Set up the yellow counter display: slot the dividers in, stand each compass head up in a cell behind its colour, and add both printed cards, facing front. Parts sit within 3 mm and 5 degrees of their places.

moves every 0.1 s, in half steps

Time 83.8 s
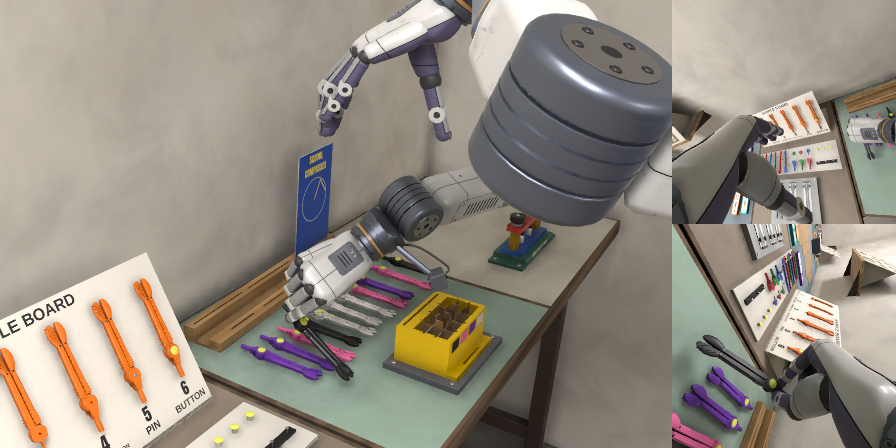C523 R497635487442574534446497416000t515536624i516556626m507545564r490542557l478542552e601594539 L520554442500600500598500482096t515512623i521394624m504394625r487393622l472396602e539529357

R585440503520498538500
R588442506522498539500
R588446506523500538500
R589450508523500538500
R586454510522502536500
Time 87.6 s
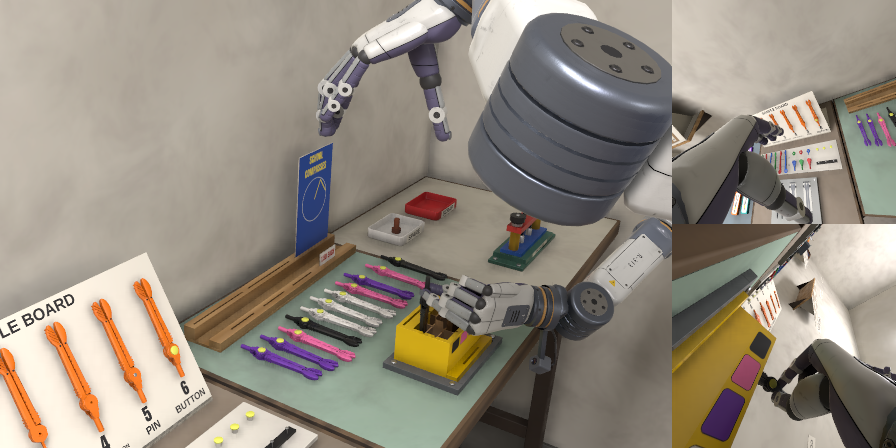C523 R545631493414484549451496413000t515536624i516556626m507545564r490543557l479541552e657607540 L520554442500600500598500482096t515512623i521394624m504394625r487393622l472396602e539529357

R500510500
hold
hold
Rt501507498i501492498l500499500
Rt500502499i500497499l500499500
Rt500499500i500501500l500501500
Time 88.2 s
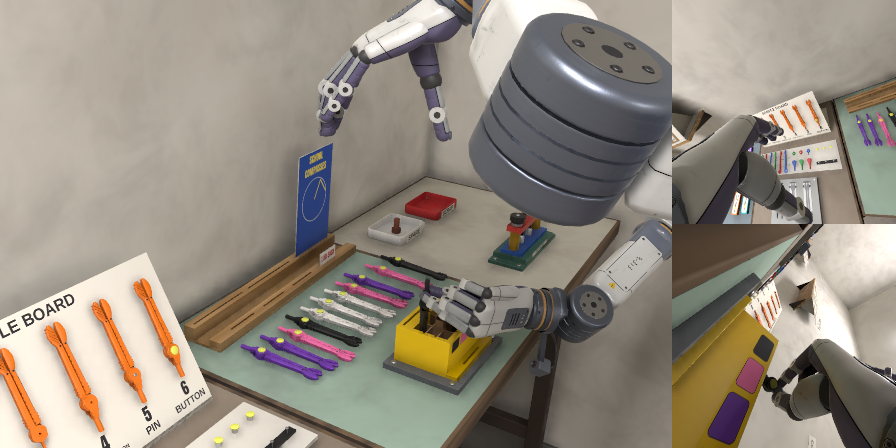C523 R544631493415484549451496413000t514536624i516557627m507545564r490543557l478540552e657607540 L520554442500600500598500482096t515512623i521394624m504394625r487393622l472396602e539529357

Rt500497500i499503500l500501500
Rt500496500i499504500
hold
Rt501499500i500503499m500500502r500500502l501500501
Rt501501500i500501499m500497504r500500504l500500503
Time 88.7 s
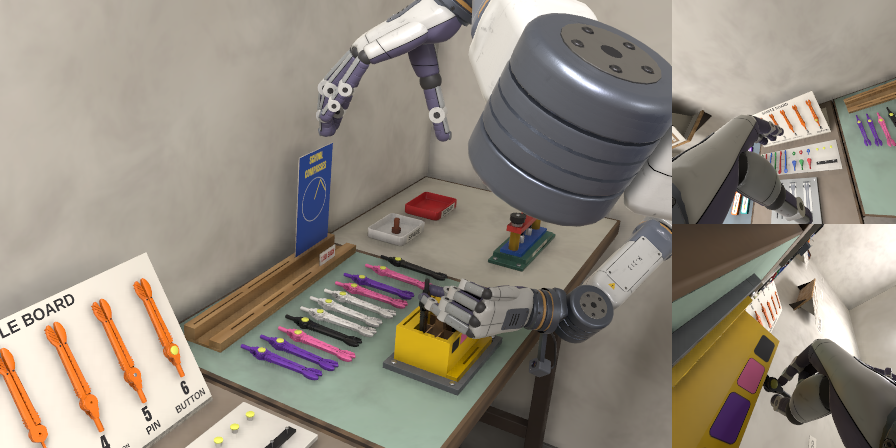C523 R545632493414484549451496413006t514532624i515561627m507545564r490543557l478541552e657607540 L520554442500600500598500482096t515512623i521394624m504394625r487393622l472396602e539529357

R503498497m500499504r500500504l501498505
R516496492m500497505r500498506l500499503
R531492485499502498500r500498504
R533484483495502491500i500499500m499499504r500500502l500500502
R521474488492504481500r500500502
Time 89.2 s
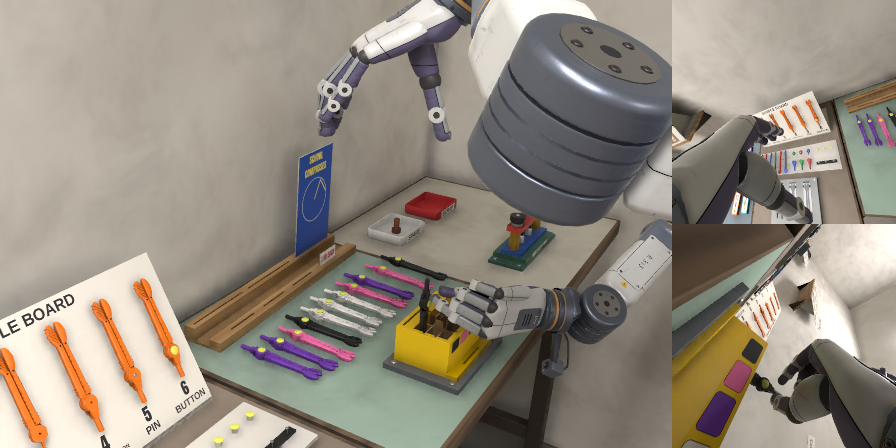C523 R549630491415487550450496414003t515533624i515561626m507542571r490541564l478540557e660607540 L520554442500600500598500482096t515512623i521394624m504394625r487393622l472396602e539529357

R508468494490506472500
R499466496488506469500m500501502l501500501
R490464500488508466500r500499501
R484466503488508463500
R477470506488510460500m500501501l501499501
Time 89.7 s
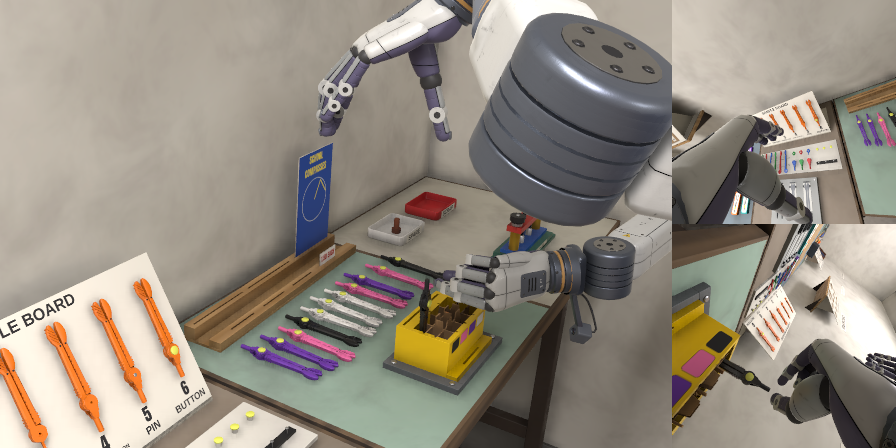C523 R549623491418514555444502417003t515533624i516561626m506543574r490540566l479540559e659605542 L520554442500600500598500482096t515512623i521394624m504394625r487393622l472396602e539529357

R470476511488512460500
R462484513487512462500
R456494515487512462500
R450504518487512465500
R444512520485512466500
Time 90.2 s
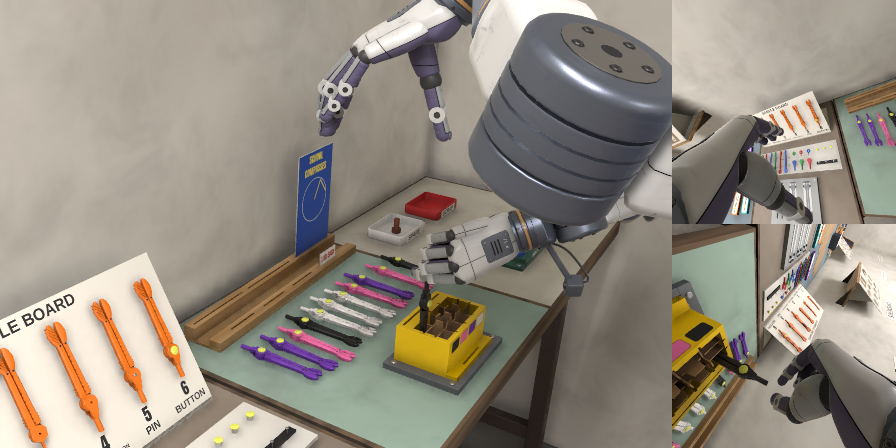C523 R540621494433544560438512422004t515533624i516560626m506544574r490540566l479539560e641604545 L520554442500600500598500482096t515512623i521394624m504394625r487393622l472396602e539529357

R438520522482510468500
R436524523480510470500
R433528526480508472500
R431534526477506475500
R431538526477502478500
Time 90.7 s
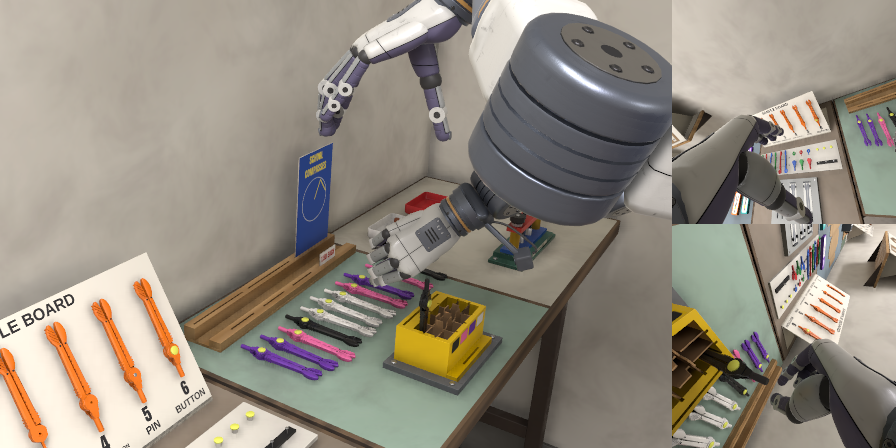C523 R525628500451567555436515425004t515533624i516560626m506544574r490540566l479539560e625603543 L520554442500600500598500482096t515512623i521394624m504394625r487393622l472396602e539529357

R432542527475500479500
R433544529474500480500
R433546529472498482500
R435546525473496483500
R438544525473494483500
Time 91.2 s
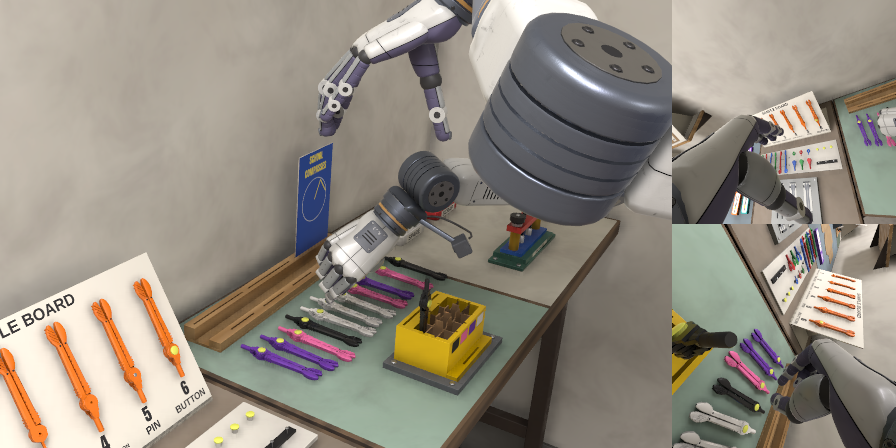C523 R509639507463585538439509421004t515533624i516560626m506544574r490540566l479539560e613601541 L520554442500600500598500482096t515512623i521394624m504394625r487393622l472396602e539529357

R444542523475494482500
R446540523475496482500
R451538519476496481500
R457534517476496481500
R463528515481496480500
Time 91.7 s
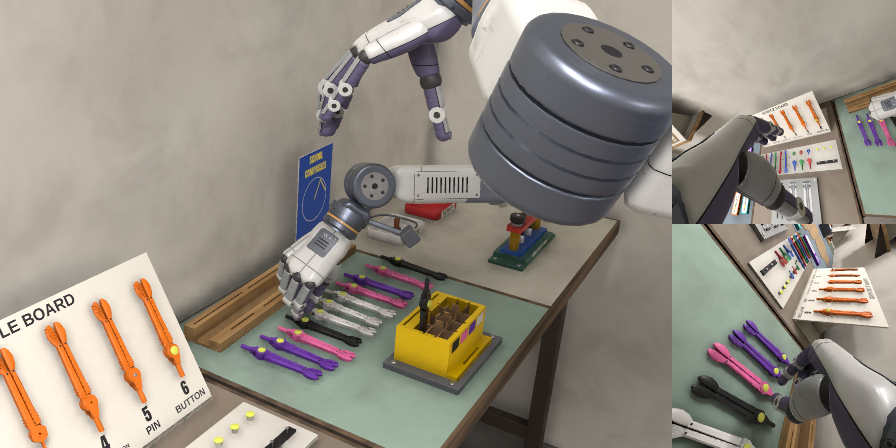C523 R496649511477596518443502418004t515533624i516560626m506544574r490540566l479539560e599598534 L520554442500600500598500482096t515512623i521394624m504394625r487393622l472396602e539529357

R472524513484498480500
R482514507490500488500
R494506502495500494500
hold
hold
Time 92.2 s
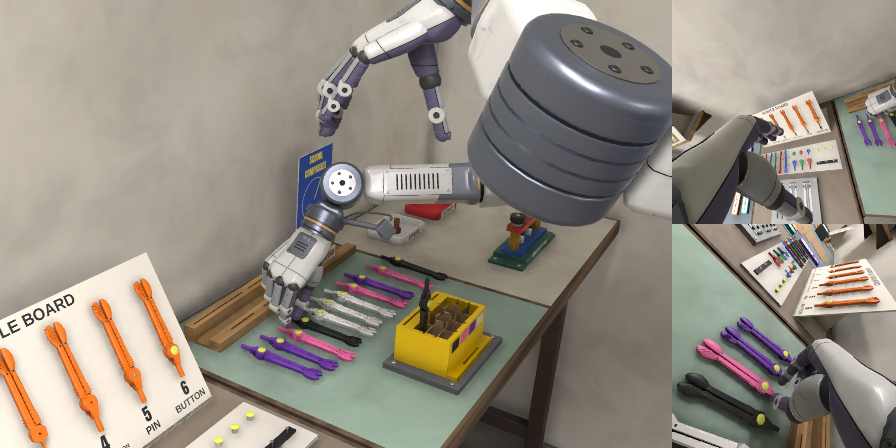C523 R493652512486599509444500417004t515533624i516560626m506544574r490540566l479539560e591596528 L520554442500600500598500482096t515512623i521394624m504394625r487393622l472396602e539529357

hold
R498512501t500497500i500503500
R497522503500498500500
R498528501t500497500
R498524501
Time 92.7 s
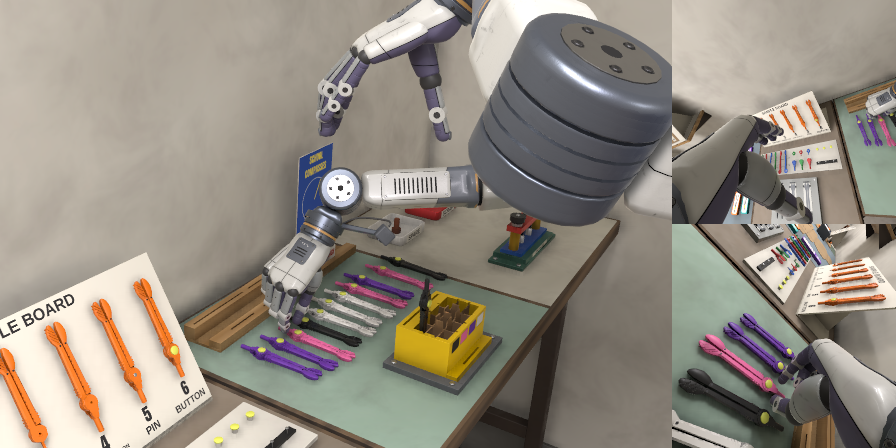C523 R492656513486599509445500417008t515530624i516563626m506544574r490540566l479539560e590596527 L520554442500600500598500482096t515512623i521394624m504394625r487393622l472396602e539529357

R500520500
R500512500
R500506500
hold
Ri499501500
hold
Ri499502500
Rt500505500i500495500
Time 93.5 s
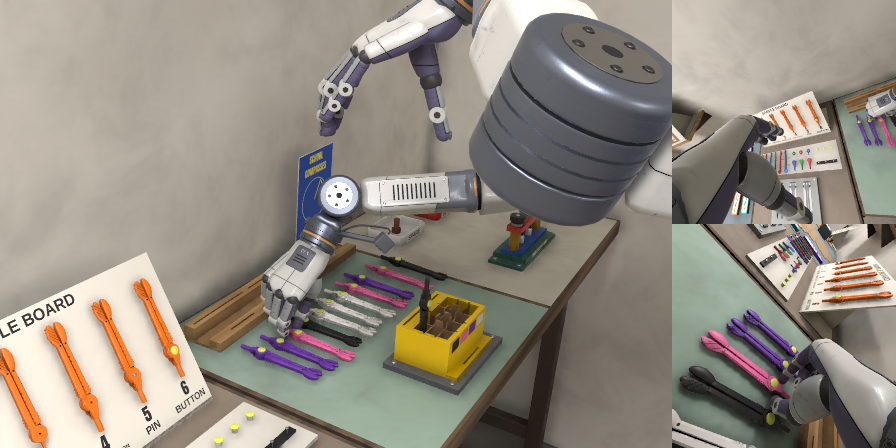C523 R492658513486599509445500417008t515530624i515563625m506544574r490540566l479539560e589597526 L520554442500600500598500482096t515512623i521394624m504394625r487393622l472396602e539529357

R500502500
Rt500505500
Rt500505500i501493500
Rt500505500
Rt500505500i501493500
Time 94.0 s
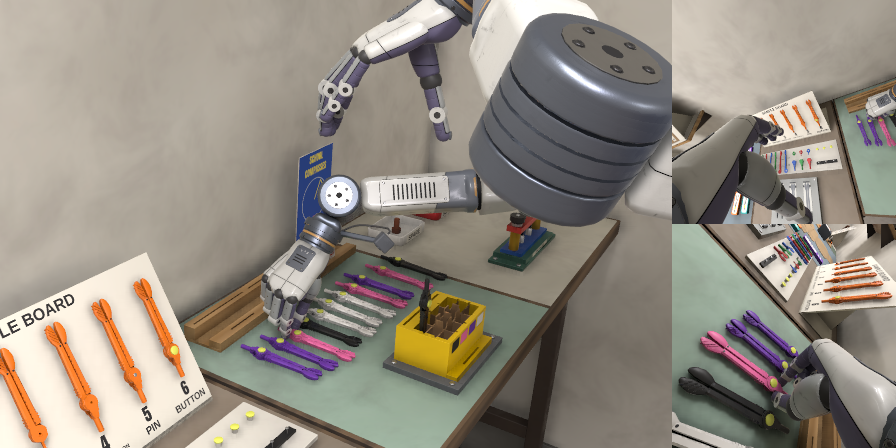C523 R492658512485599509445500417000t515536625i516558627m506544574r490540566l479539560e589597526 L520554442500600500598500482096t515512623i521394624m504394625r487393622l472396602e539529357

Rt500503499i501494498
Rt501507497i502490496m500500497r500500497l500501498
Rt501508497i502490496l501500497
Rt501511497i502489497m500500497r500500497l501500497
R501502502t501510497m500500497r500500497l501500497
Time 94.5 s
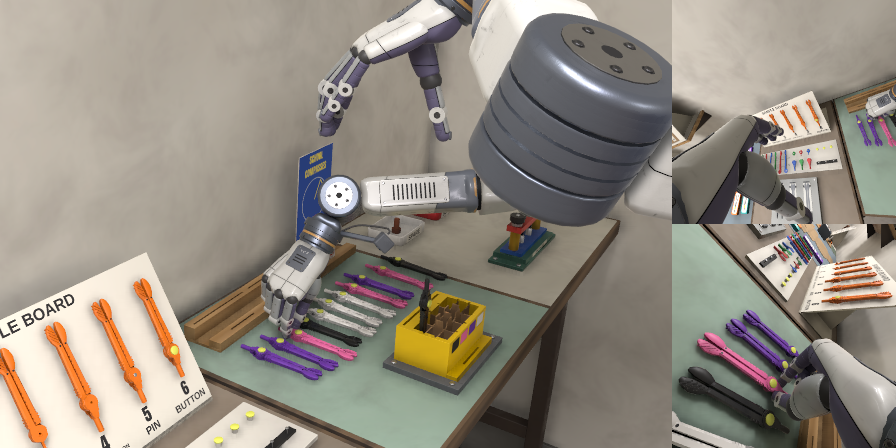C523 R492658512485599509445500417000t515536624i516556626m506544571r490540563l479539557e589597526 L520554442500600500598500482096t515512623i521394624m504394625r487393622l472396602e539529357

R501498502m500500497r500500497
R503488500505500506500m500500497r500500497l500500498
R509472498511498517500m500500497r500500497l500500498
R517458496514498527500
R526448497517496533500m500500497r500501498l500501498
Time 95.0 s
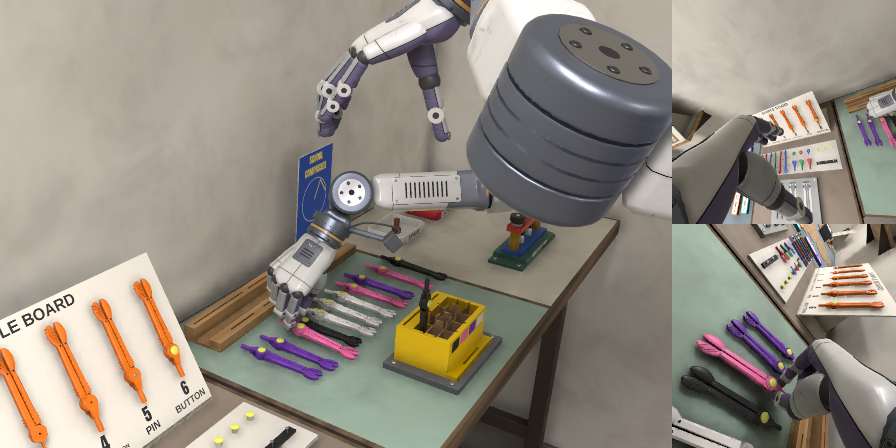C523 R493654512476596515446500416000t515537624i516556627m506544567r490540559l479539553e596599531 L519554442500600500598500482096t515512623i521394624m504394625r487393622l472396602e539529357

R532444498516496536500
R536440499516496539500
R540438498515494537500m500501498r500501499l500501499
R546436499515494537500
R550436498515496537500
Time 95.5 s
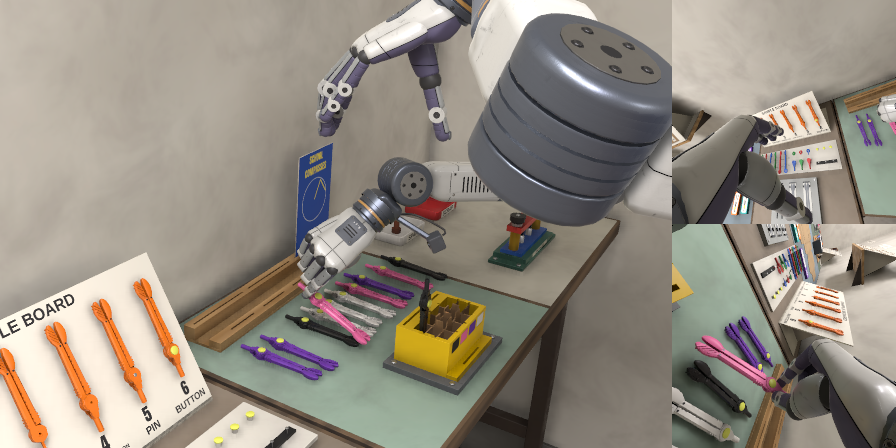C523 R501638513448581526450495414000t515537624i516556627m506545564r490541557l478541552e615600542 L520554442500600500598500482096t515512623i521394624m504394625r487393622l472396602e539529357

R554438497516496539500r500501499
R556438496518498537500
R560442495516498536500
R563446492516500536500
R568450491518500535500
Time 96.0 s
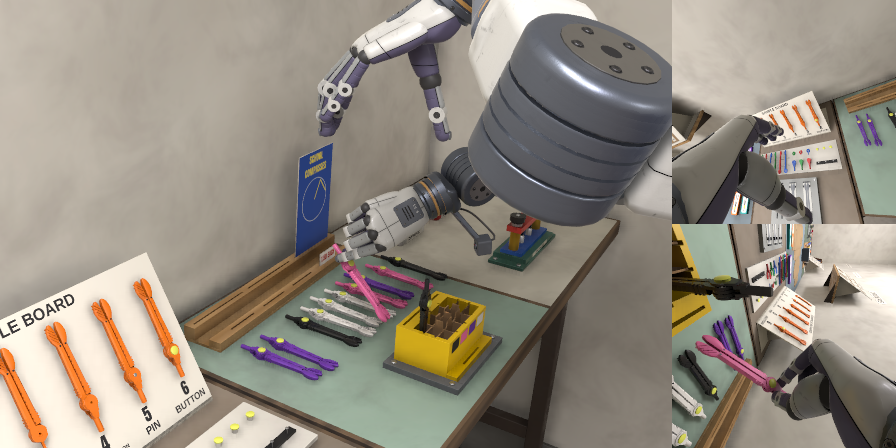C523 R515623512425557535453493412000t515537624i516556627m506545563r490542557l478541551e636600548 L520554442500600500598500482096t515512623i521394624m504394625r487393622l472396602e539529357

R568458488519502533500
R568464486519504533500
R569472483519506533500
R569476480522506534500
R568484478522506534500
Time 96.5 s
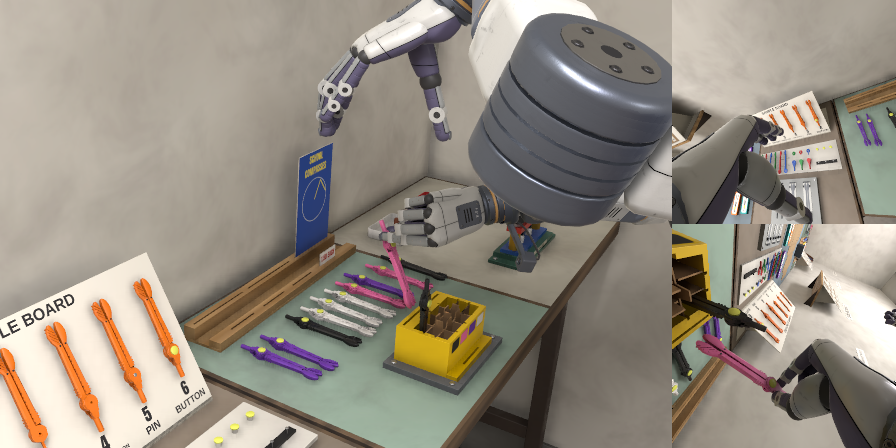C523 R531613508415528544453494412000t515537624i516556627m506545563r490542557l478541551e658608538 L520554442500600500598500482096t515512623i521394624m504394625r487393622l472396602e539529357

R565490478524506532500
R559496478522506531500t502509497r499501500
R554500474522504531500
R543504473520502530500
R534508475520502530500
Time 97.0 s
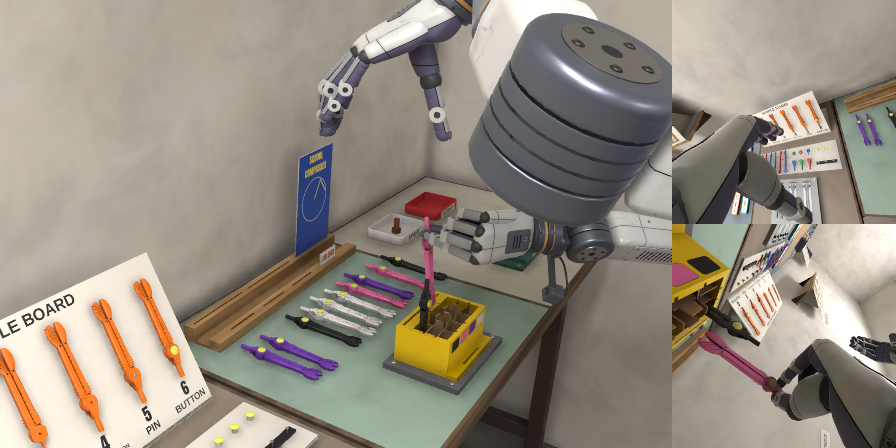C523 R545610502413496550451497413000t516536624i516556627m506545563r490543557l478541551e679616514 L520554442500600500598500482096t515512623i521394624m504394625r487393622l472396602e539529357

R525510480515502524500
hold
R503502497503500503500
hold
hold
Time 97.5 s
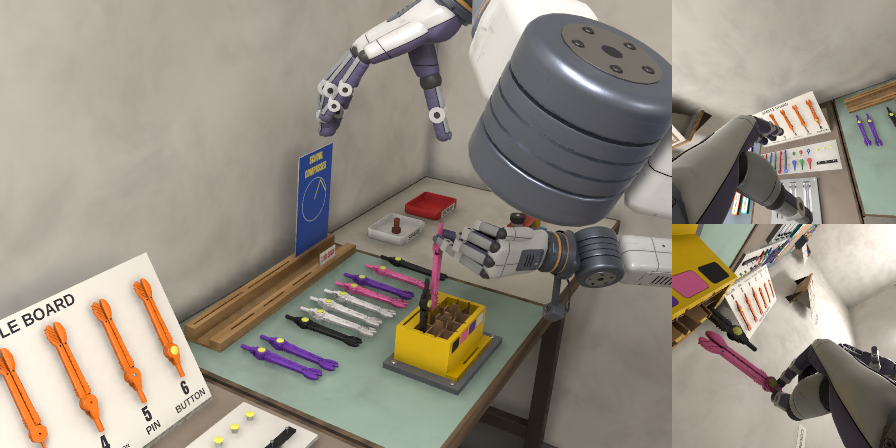C523 R548611499415483549450498413000t516536624i516556627m506545563r490543557l478541551e684618503 L520554442500600500598500482096t515512623i521394624m504394625r487393622l472396602e539529357

Rl501500501
hold
hold
hold
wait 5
R500504503499496498500
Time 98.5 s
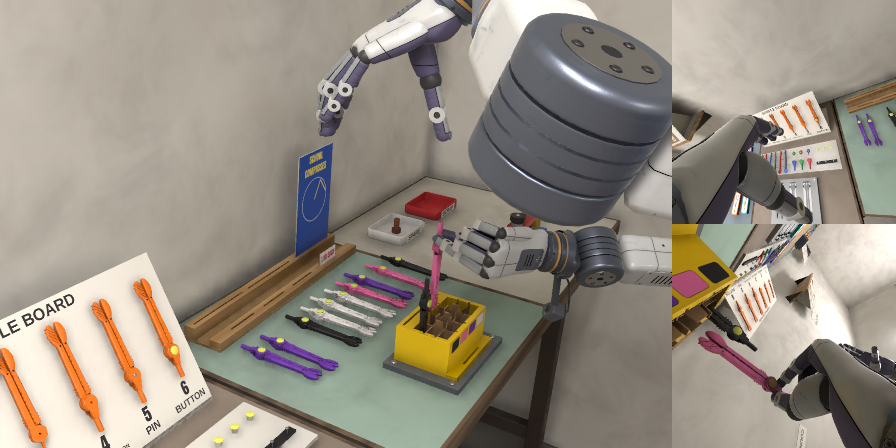C523 R548611499415483549450498413000t516536624i516556627m506545563r490543557l479541552e683618503 L520554442500600500598500482096t515512623i521394624m504394625r487393622l472396602e539529357

R499510506499494496500
R499524506
R500538503
R500552500499500498500
R502562499
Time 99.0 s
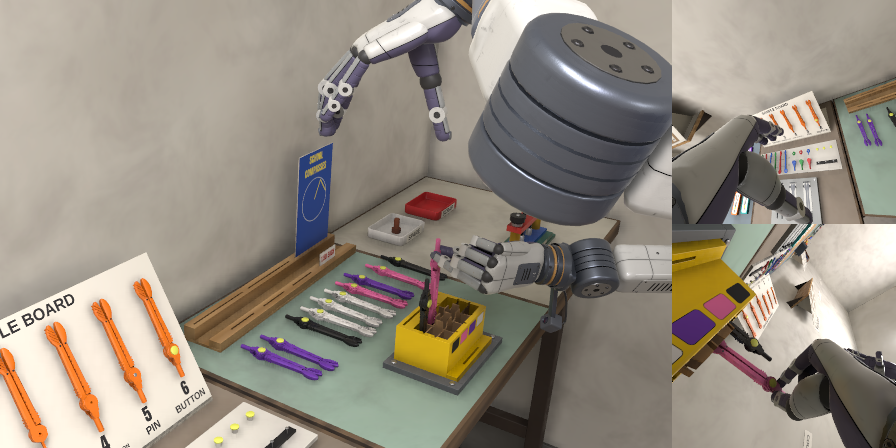C523 R548619500413486547452499412000t516536624i516556627m506545563r490543557l479541552e683618504 L520554442500600500598500482096t515512623i521394624m504394625r487393622l472396602e539529357

R500564500
R500558500
R498542501
R500528500
R500516500
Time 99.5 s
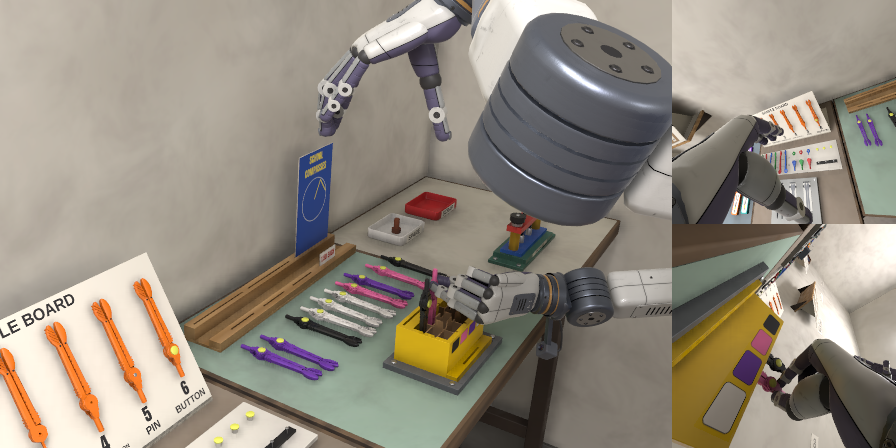C523 R548630500413486547452499412000t516536624i516556627m506545563r490543557l479541552e683620499 L520554442500600500598500482096t515512623i521394624m504394625r487393622l472396602e539529357

R500508500
R500504500
hold
hold
Rt501505499i501495499
Rt501500500i500499500
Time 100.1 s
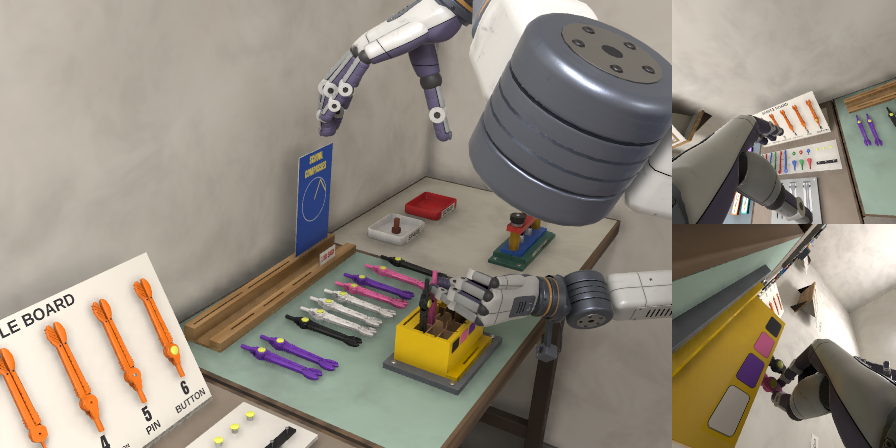C523 R548631500413486547452499412000t515536625i516557627m506545563r490543557l479541552e682620498 L520554442500600500598500482096t515512623i521394624m504394625r487393622l472396602e539529357

Rt500498500i500502500
Rt500496500i499504500
Rt501496499i500504499
Rt501497500
Rt500501500i499503499m500499504r500498503l500499502
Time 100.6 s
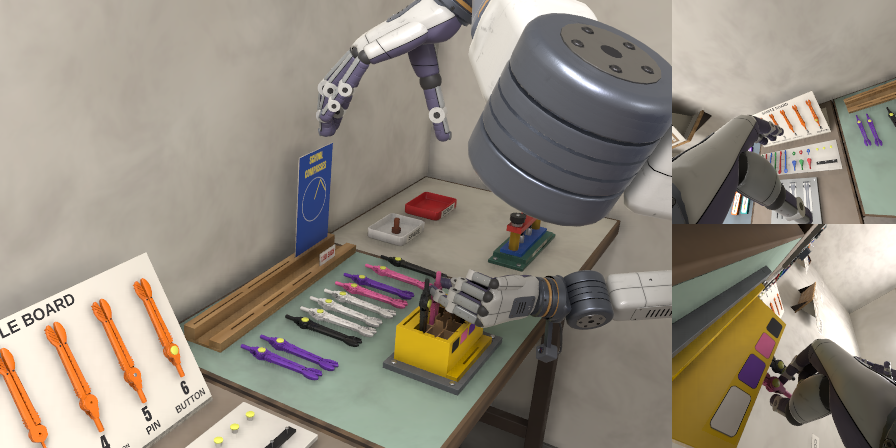C523 R548631500413486547452499412006t515531624i516561626m506545563r490543557l479541552e682620498 L520554442500600500598500482096t515512623i521394624m504394625r487393622l472396602e539529357

Ri499501499m500500505r500498504
R509498495m500497505r500499503l500499505
R525496487i500499500m500498505r501498504
R532486479498500494500m500499504
R527472476492500484500r500499503l500500502
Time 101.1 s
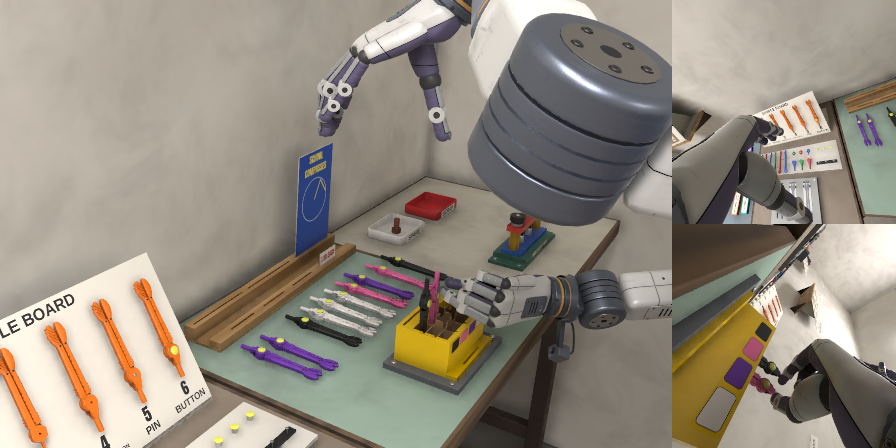C523 R553630497413489547452499412003t515533624i515561626m506542571r491539563l478540557e686618497 L520554442500600500598500482096t515512623i521394624m504394625r487393622l472396602e539529357

R511462476486500473500m500500502
R495456478481502467500m500500502r500500502
R476456481481502464500m500501502r500501502l501500501
R462458482480502462500e422504592
R447468486481502461500e392514583
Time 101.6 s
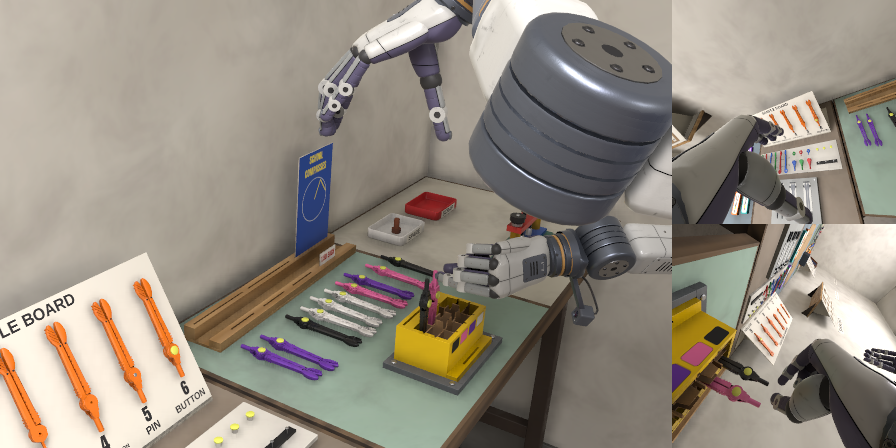C523 R548621492415521548451499413003t515533624i516561626m507543574r490540566l479540559e681616514 L520554442500600500598500482096t515512623i521394624m504394625r487393622l472396602e539529357

R434482492480502460500l500499501
R421496498480502460500
R410508501478502461500
R400520504480502462500
R394530506480502462500e357498508
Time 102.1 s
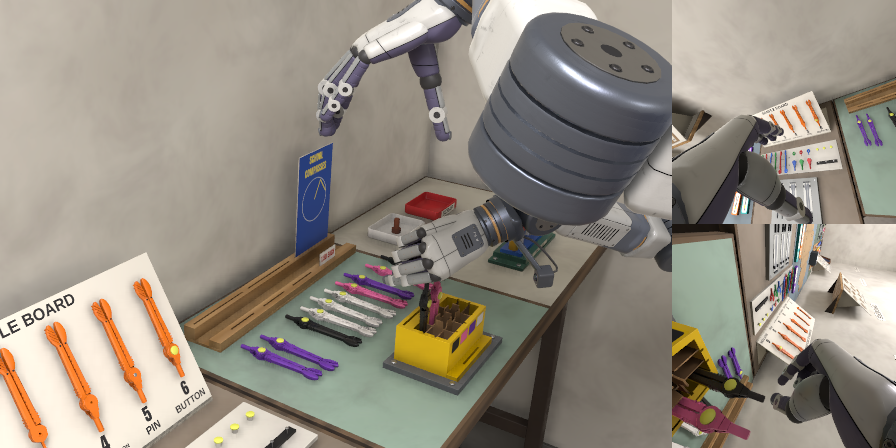C523 R528623492428555543449500414003t515533624i516561626m506543574r490540566l479539560e647619527 L520554442500600500598500482096t515512623i521394624m504394625r487393622l472396602e539529357

R390538507480500462500e364492497
R388544508477500462500e370486490
R388550511477500462500
R389554513478500464500
R393556515478500464500
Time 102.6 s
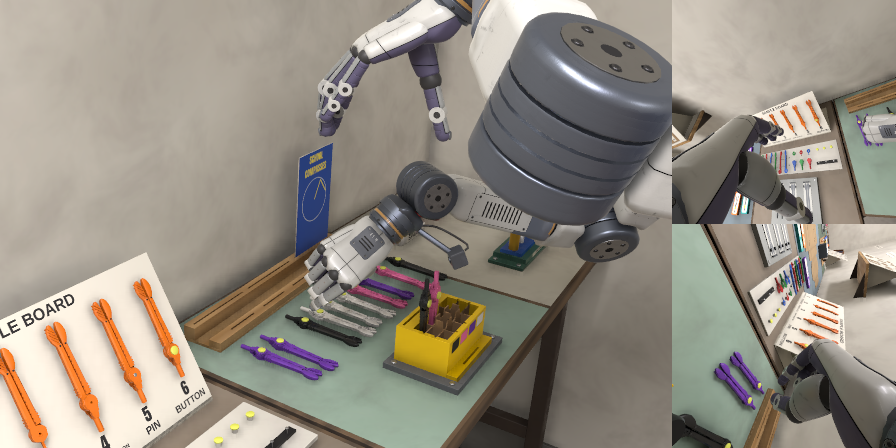C523 R502636495450581530449501414003t515533624i516561626m506543574r490540566l479539560e615614525 L520554442500600500598500482096t515512623i521394624m504394625r487393622l472396602e539529357

R398558514477500465500
R408556513477498465500
R419552512479498465500
R432546512482500468500
R446538510484500471500 L500500500
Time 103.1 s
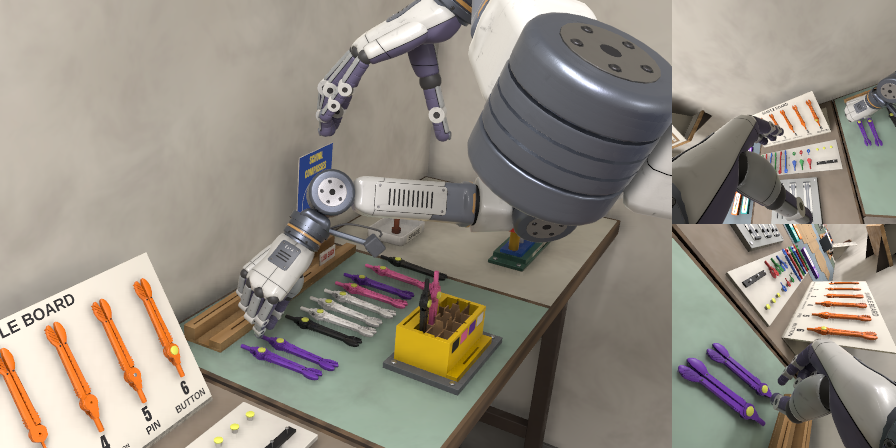C523 R482649497476596514450500414003t515533624i516561626m506543574r490540566l479539560e586602515 L520554442500600500598500482096t515512623i521394624m504394625r487393622l472396602e539529357

R459530507485500476500
R480518504492500484500
hold
hold
hold
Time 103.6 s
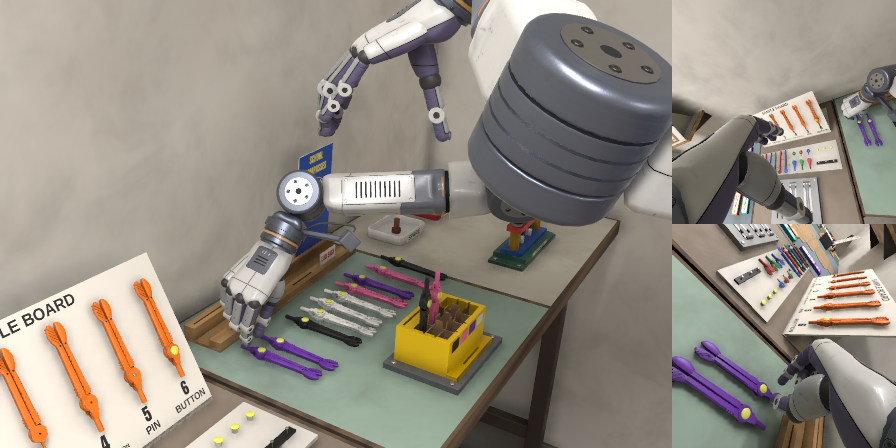C523 R479652498485599509450500414003t515533624i516561626m506543574r490540566l479539560e574591508 L520554442500600500598500482096t515512623i521394624m504394625r487393622l472396602e539529357

hold
hold
hold
R498502501
hold
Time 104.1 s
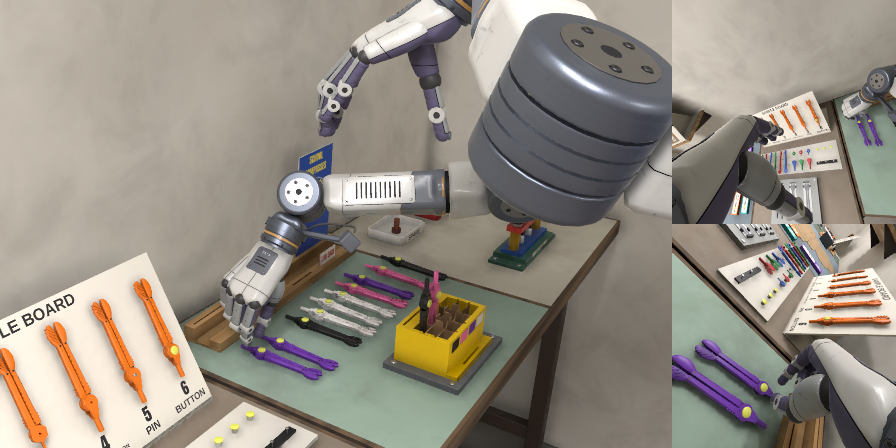C523 R479652498485599509450500414003t515533624i516561626m506543574r490540566l479539560e574591508 L520554442500600500598500482096t515512623i521394624m504394625r487393622l472396602e539529357

hold
hold
hold
R500512500t500496500i500503500
R501524502
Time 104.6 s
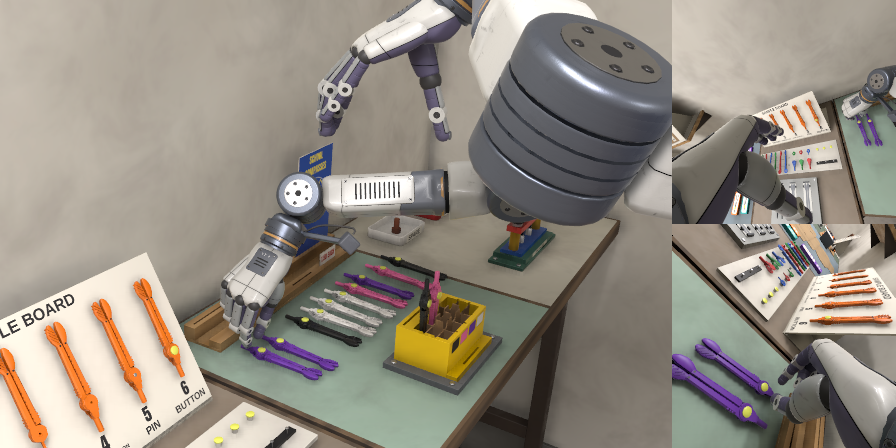C523 R479654498485599509450500414006t515532624i516562626m506543574r490540566l479539560e574591508 L520554442500600500598500482096t515512623i521394624m504394625r487393622l472396602e539529357

R503528503t500497500
R501524502
R501518502
R500512500
hold
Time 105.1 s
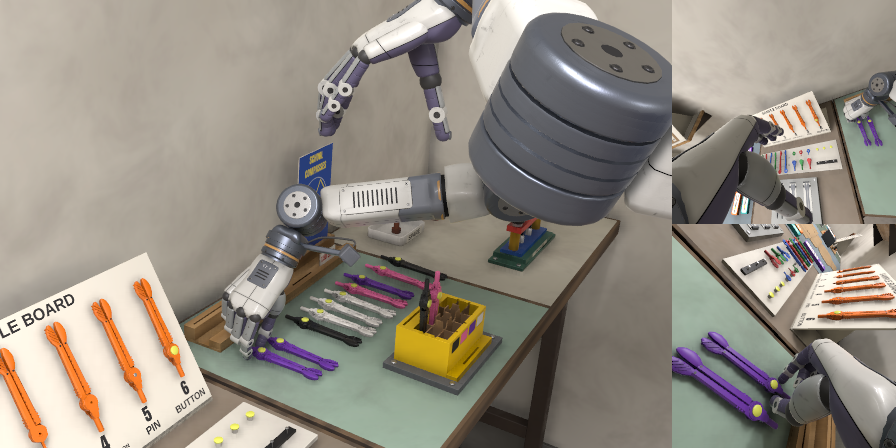C523 R479658498485599509450500414008t515530624i516563625m506543574r490540566l479539560e573590505 L520554442500600500598500482096t515512623i521394624m504394625r487393622l472396602e539529357

hold
Ri499501500
hold
hold
Rt500505500i500496500
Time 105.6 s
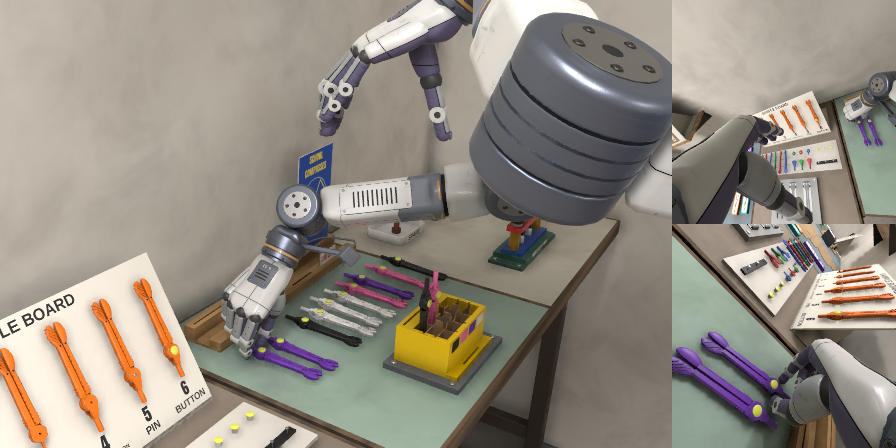C523 R479658498485599509450500414008t515530624i515563625m507543574r490540566l479539560e572589505 L520554442500600500598500482096t515512623i521394624m504394625r487393622l472396602e539529357

hold
Rt500505500i501495500
Rt500505500i501494500
Rt500505500i501494500
Rt500505500i501493500
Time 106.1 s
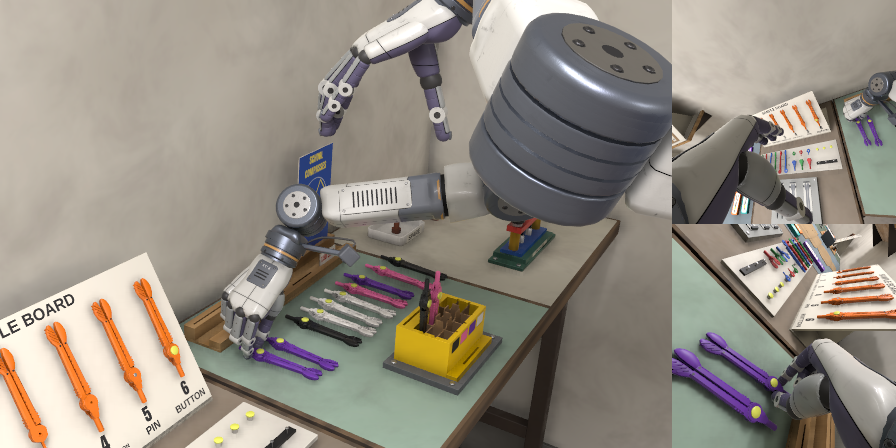C523 R479658498485598508450500414000t515537625i516560627m507543574r490540566l479539560e572589505 L520554442500600500598500482096t515512623i521394624m504394625r487393622l472396602e539529357

Rt500502499i501495498l500500499
Rt501506497i502491496m500500498r500500498l500501498
Rt501508497i502490496m500500497r500500497l501500497
Rt501509497m500500497r500500497l501501497
Rm500500497r500500497
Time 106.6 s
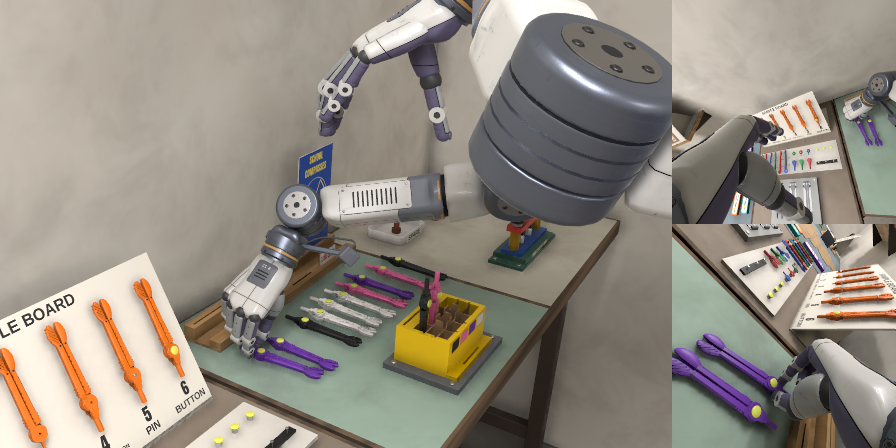C523 R479658498485598509450500414000t515537624i516558626m507544571r490540563l479540557e572589505 L520554442500600500598500482096t515512623i521394624m504394625r487393622l472396602e539529357

R501500502m500500497r500500497l501500498
R501494502503500503500m500500497r500500497l500500498
R505478496507500512500
R510464490511500522500i501491497m500500497r500500497l500500498
R520450489514500530500
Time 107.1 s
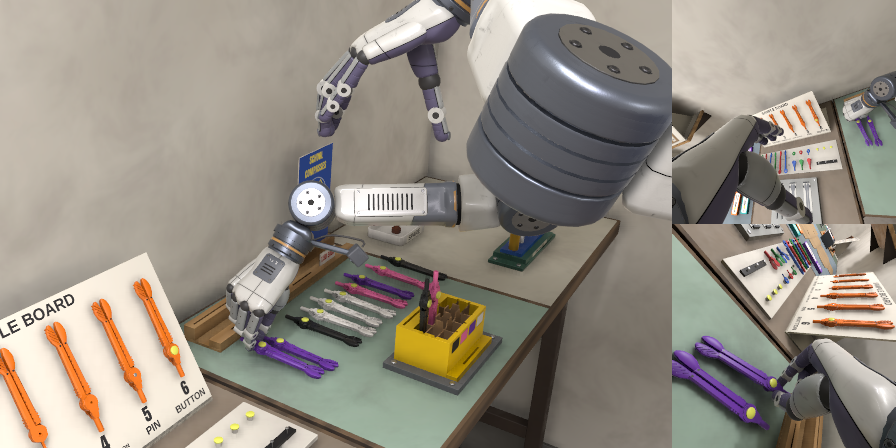C523 R479653497476596514450500414000t515537624i516557626m507544567r490540559l479540554e579597510 L519554442500600500598500482096t515512623i521394624m504394625r487393622l472396602e539529357

R529440492518498535500m500500497r500501498l500501498
R543434499518498537500
R555432507517496540500
R566430518517496540500m500501499r499501499l500501499
R574430525519496539500
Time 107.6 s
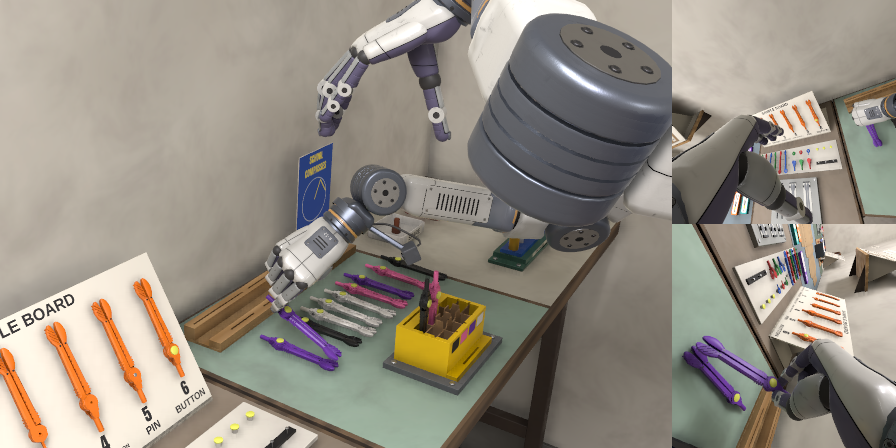C523 R491637499447580527452498412000t515537624i516557626m507544564r490541557l478541552e602609523 L520554442500600500598500482096t515512623i521394624m504394625r487393622l472396602e539529357

R582432531519498539500
R588436532517498540500r500501499e616516547
R593442532517500540500e624512541
R597446534519500539500e629504534
R599452533520502538500
